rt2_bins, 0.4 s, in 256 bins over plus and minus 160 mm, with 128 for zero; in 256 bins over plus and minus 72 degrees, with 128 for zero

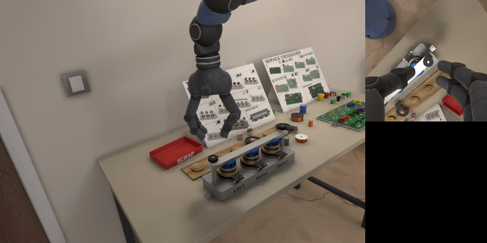R 708 156 1083, 0 0 -100, 84 53 0, 38, tips 0 -31 177, 15 29 178, -15 29 178. Base. Camera 296 594 1382, 71 -58 -40, -66 -74 -11

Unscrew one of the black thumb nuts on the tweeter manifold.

0 133 126 76 128 129 121 192 128 128 128 128 128 128 128 128 128 128 128 128
